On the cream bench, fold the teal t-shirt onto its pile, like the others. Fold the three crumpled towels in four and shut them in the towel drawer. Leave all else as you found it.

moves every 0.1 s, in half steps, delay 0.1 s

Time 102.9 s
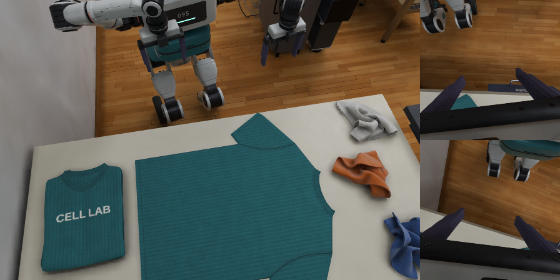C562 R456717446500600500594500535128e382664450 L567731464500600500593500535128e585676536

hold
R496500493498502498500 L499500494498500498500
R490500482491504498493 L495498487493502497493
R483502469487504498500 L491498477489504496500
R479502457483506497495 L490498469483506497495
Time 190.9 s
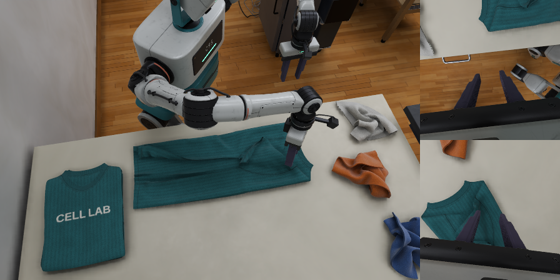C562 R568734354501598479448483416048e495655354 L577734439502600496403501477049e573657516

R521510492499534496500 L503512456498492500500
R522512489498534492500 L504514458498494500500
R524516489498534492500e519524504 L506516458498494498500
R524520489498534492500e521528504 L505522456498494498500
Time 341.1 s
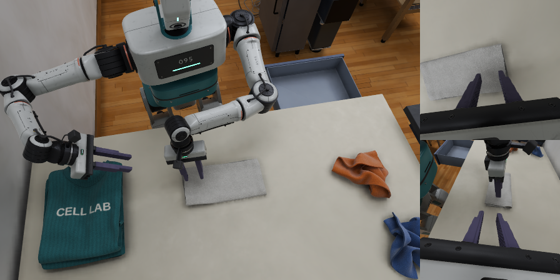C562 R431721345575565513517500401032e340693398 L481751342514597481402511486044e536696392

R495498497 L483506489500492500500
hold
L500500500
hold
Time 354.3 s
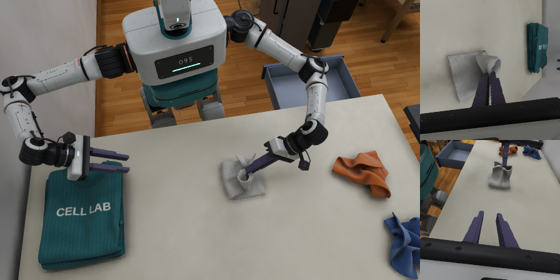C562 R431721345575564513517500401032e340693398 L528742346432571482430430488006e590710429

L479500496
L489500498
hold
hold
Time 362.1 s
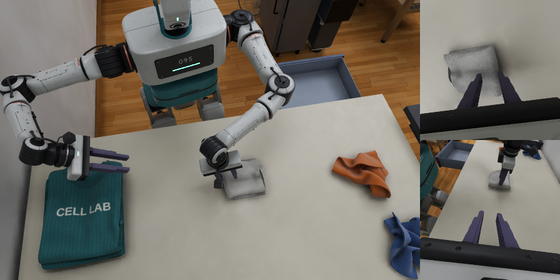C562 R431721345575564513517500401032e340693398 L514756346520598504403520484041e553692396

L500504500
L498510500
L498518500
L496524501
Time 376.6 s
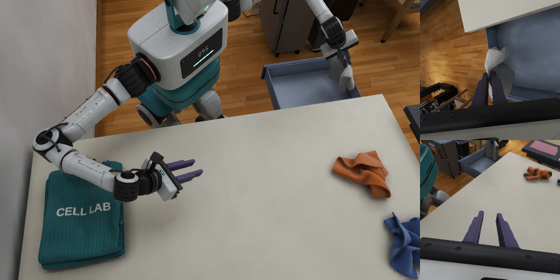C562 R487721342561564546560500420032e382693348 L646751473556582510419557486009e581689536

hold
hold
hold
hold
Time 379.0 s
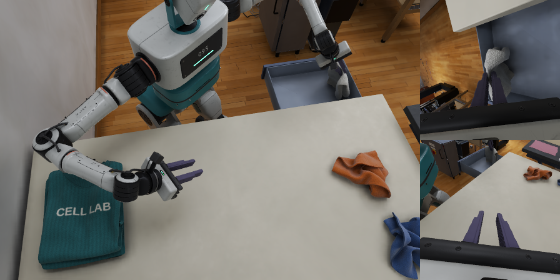C562 R487721342561564546560500420032e382693348 L645765473560580510421560486009e582691535

L473526495501500496500
L471526496
L473524495501500496500
L474524495
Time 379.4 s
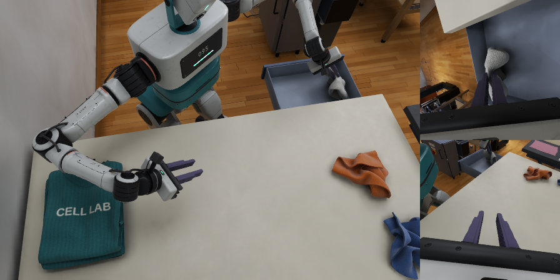C562 R487721342561564546560500420032e382693348 L638771472562578511423563487009e582692534

L474524495
L474524495500500498500
L477520497501500496500
L481516496
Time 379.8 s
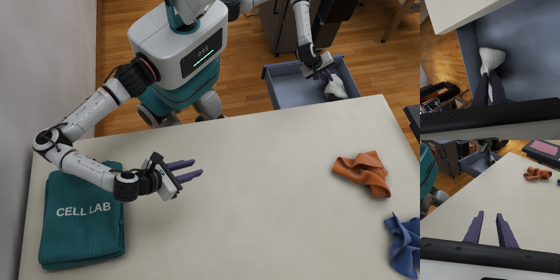C562 R487721342561564546560500420032e382693348 L634775471563577511424564487009e583694532

L485512497500500498500
hold
hold
hold
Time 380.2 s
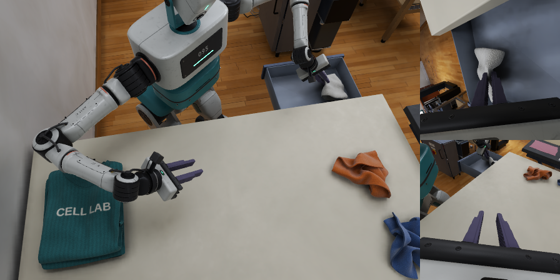C562 R487721342561564546560500420032e382693348 L632777471563577511424564487009e583695532

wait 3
L496506501
L490512500
L483520497502500498500
L481524496
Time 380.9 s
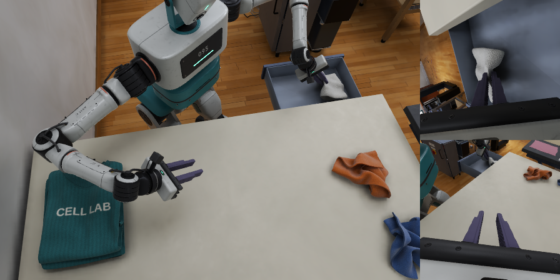C562 R487721342561564546560500420032e382693348 L630779470564576511425565487009e584695531

L479528496500500498500
L481528496500500498500
L479528496e508508480
L481528496502500498500e510504480
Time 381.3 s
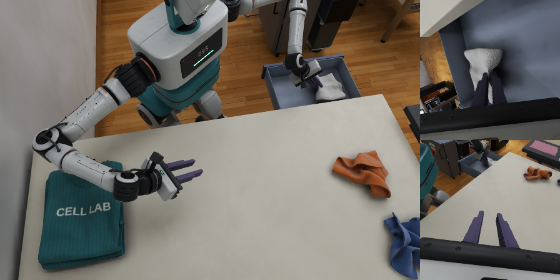C562 R487721342561564546560500420032e382693348 L625786470564576511425565487009e585697527

L481528496
L481528498500500498500
L485524499500500498500
L491516498
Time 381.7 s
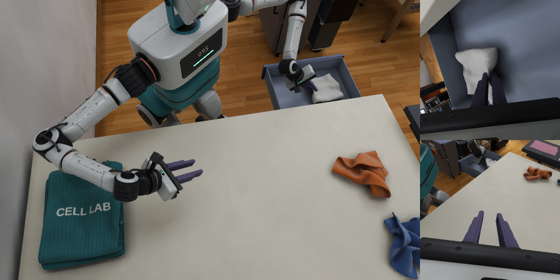C562 R487721342561564546560500420032e382693348 L621792469566575511427567487009e587700523

L496508499
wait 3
L500502500500500500519
hold
hold
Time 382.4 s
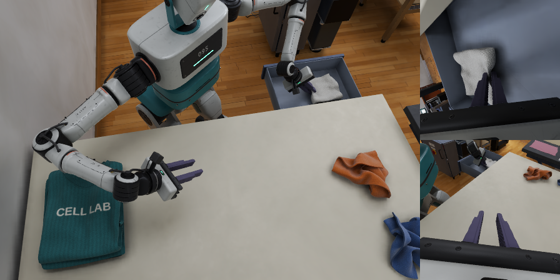C562 R487721342561564546560500420032e382693348 L621792469566574511427567487009e587701523

hold
hold
hold
hold
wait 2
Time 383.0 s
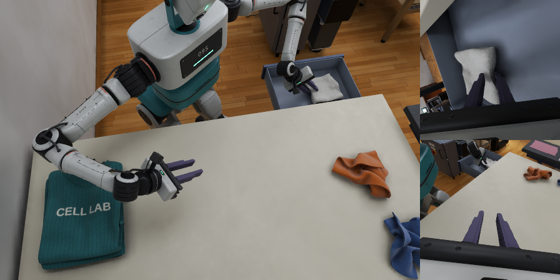C562 R487721342561564546560500420032e382693348 L621792469567574512428568487027e587700523

hold
L492504500499500504500
L485498497498500509500
L477490497497502515500
L476480495498500519500
L477476497496500521500
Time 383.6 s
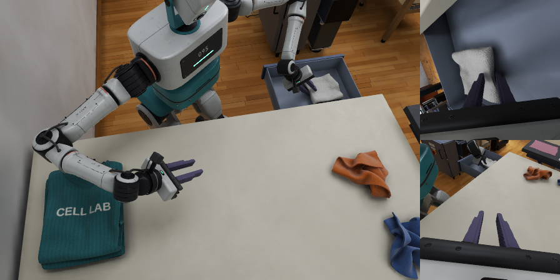C562 R487721342561564546560500420032e382693348 L618790468561579510422562487028e586698526

L476472495497500523500
L481468498497500523500
L487464497497500523500
L491458496497500523503
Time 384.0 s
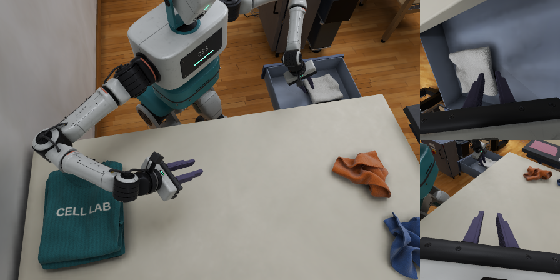C562 R487721342561564546560500420032e382693348 L613784468546588508413547485028e583694532

L495450497496500521500
L499444496497500517505
L501438494497500517500
L503436493498498519500
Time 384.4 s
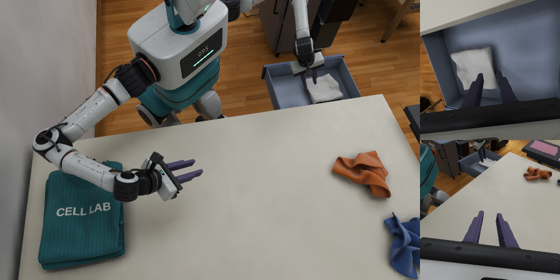C562 R487721342561564546560500420032e382693348 L612772466533594505407533484033e581691536

L505438493498498519500
L506440491495500515504
L507442486494502511500
L511446485491502508500
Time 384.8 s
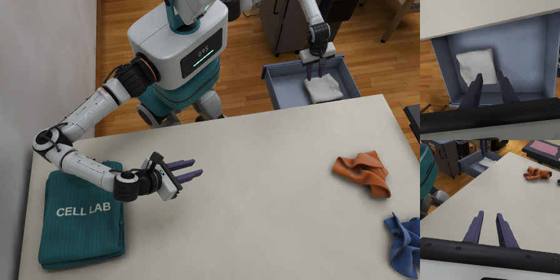C562 R487721342561564546560500420032e382693348 L613758464520598502403520483037e581689536

L516446480491500506500e503484493
L520446480491500506505e505478487
L522446475491502506500e509482482
L522450475491502506500
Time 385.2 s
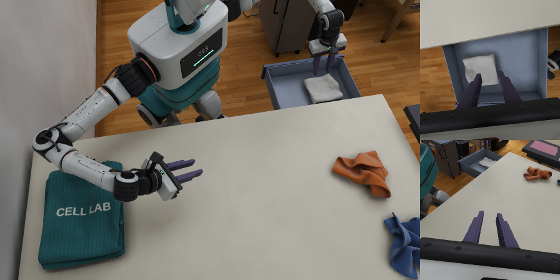C562 R487721342561564546560500420032e382693348 L617746460515599495402514483042e582685534

L523454475491500506500
L522462477493500506503
L516470480495500503500
L510482490496500503500
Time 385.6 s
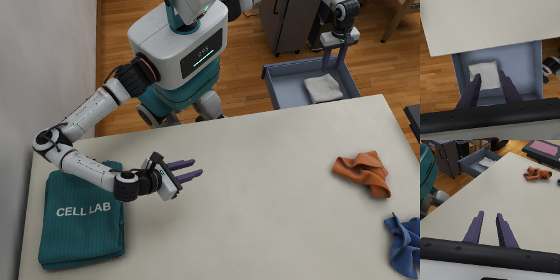C562 R487721342561564546560500420032e382693348 L621736455510599489402508483045e584683529

L505492497
hold
hold
B500500499
B500500493
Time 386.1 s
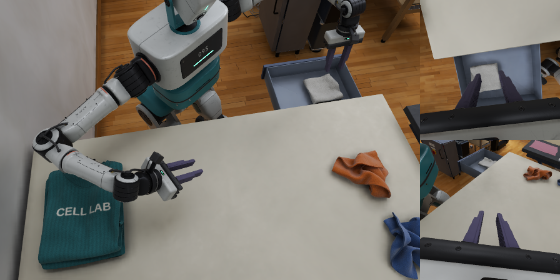C562 R487721342561564546560500420032e382693348 L622735454509599488402507483045e584682529

B500500482
B500500469
R498500498 L499500496 B500500456
B500500446
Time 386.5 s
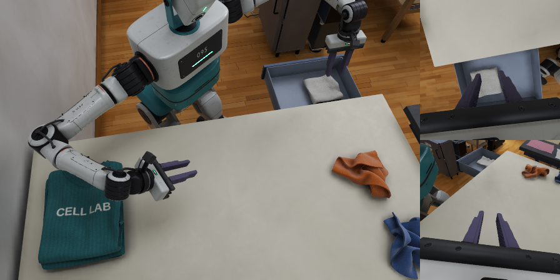C562 R479721341564564541554500416032e372693356 L622735443508599487401507490045e590682517

B500500438
R498500500 B500500432
L500500498 B500500428
B500500426
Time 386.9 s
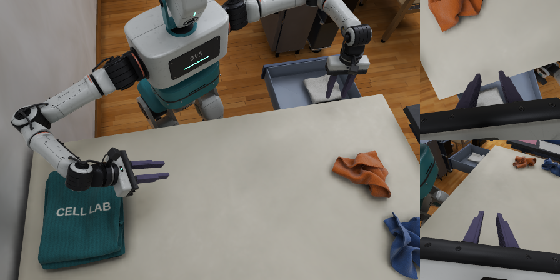C562 R455721340571564528537500407032e353693377 L615735412505599486401507510045e599682490

B500500426
B500500430
L500500500498502500500 B500500435
L500500502 B500500443
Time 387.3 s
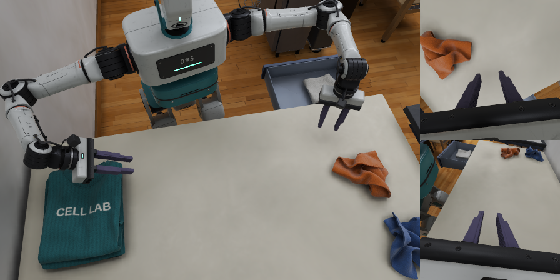C562 R428721345576564511515500401032e338693404 L601735379502599485405507531045e603682460

B500500452
B500500463
R502500500 B500500475
L502500502 B500500488
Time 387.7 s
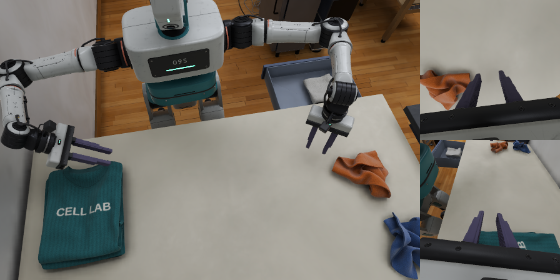C562 R413721351577564501501500400032e332693419 L588735362500599484411507545045e602682444

R504500499 L503500504500498500500
hold
hold
hold
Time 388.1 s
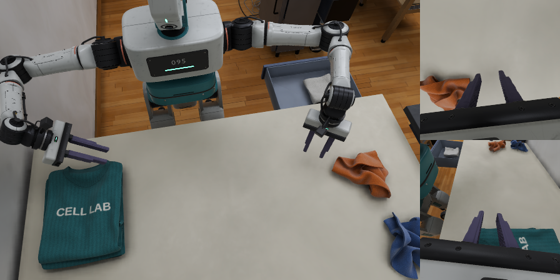C562 R412721352577564500500500400032e332693419 L588735361500599484411507545045e602682444

L518500498500502498500
L538500498501504494500
L558500496500506492500
L572500494500510490500
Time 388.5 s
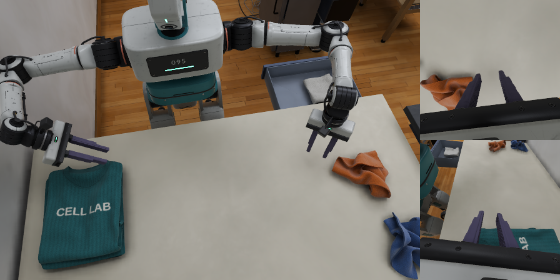C562 R412721352577564500500500400032e332693420 L593735361502599485412509547045e602683444

L582500494500510488500
L589500494499510486500
L591500494499510484500
L591502494499512484500
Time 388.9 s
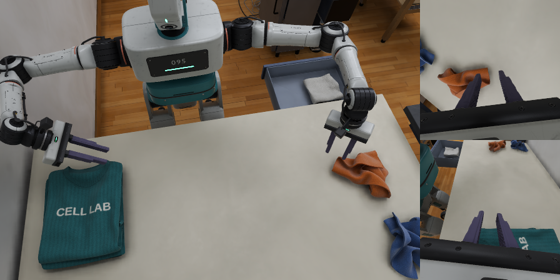C562 R412721352577564500500500400032e332693420 L612735359510598484417517554045e602683443

L591502494499512486500
L589502494500510488500
L587508495498512490500e498496488
L586516493496512491500e497494486
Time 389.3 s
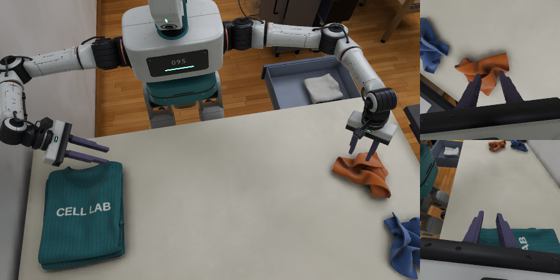C562 R412721352577564500500500400032e332693420 L632735358517597482424524561045e601683441

L582520494496510491500e497502484
L572520494498510492500
L556518497499508494500
L542512496497506495500
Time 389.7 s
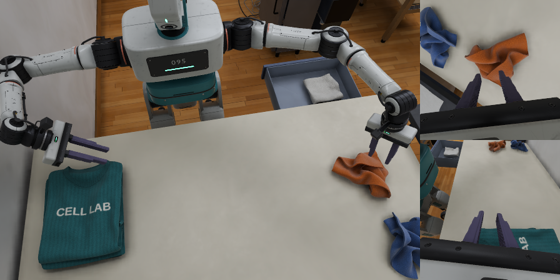C562 R412721352577564500500500400032e332693420 L650740357521596480432529567045e600684436

L522506498
L506502499
hold
hold
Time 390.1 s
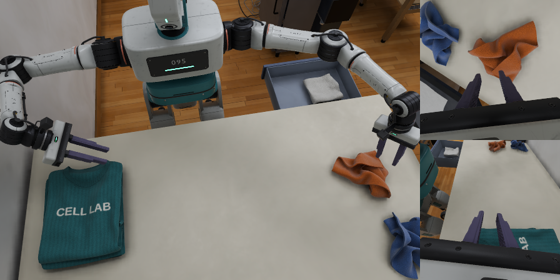C562 R412721352577564500500500400032e332693420 L653741357522595478433531567045e600684436

L502502500504504499500
L502504500505510497500
L500506500507516496500
L501508504511518496500
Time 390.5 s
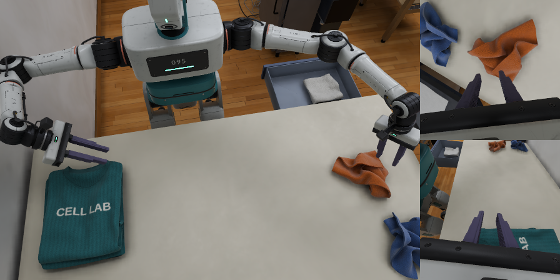C562 R412721352577564500500500400032e332693420 L653742356522595480437530572045e599684434

L500510502513520495500
L502510502513522493500
L502510502513524493500
L502510502513524493500
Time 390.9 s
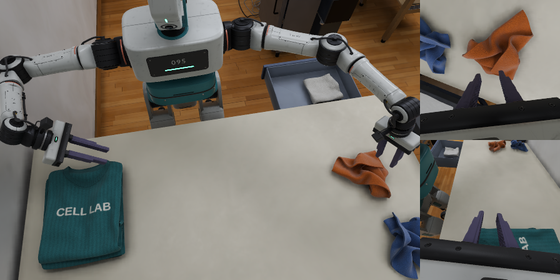C562 R412721352577564500500500400032e332693420 L654744357523596485451525584045e598684430

L502510502515522493500
L503510504515522493497
L503510504513522493500
L502510502513522495500
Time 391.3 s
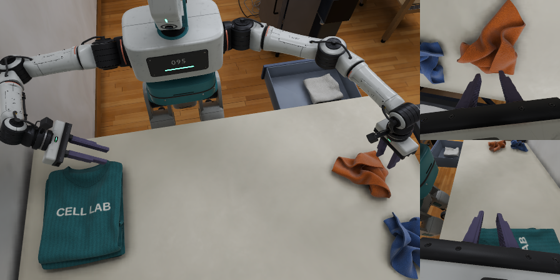C562 R412721352577564500500500400032e332693420 L654746358526596491468517593045e597685427

L502510502513524495500
L502510502513524493500
L502510502513522493500
L502508502515522493500
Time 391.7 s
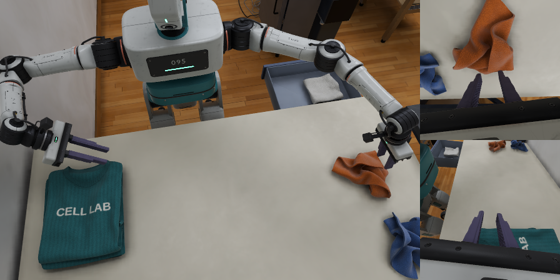C562 R412721352577564500500500400032e332693420 L655748358530595497488507599042e596685424

L504508501515524493500
L504510501513524493497
L502510502513520495500
L502508502511518496497
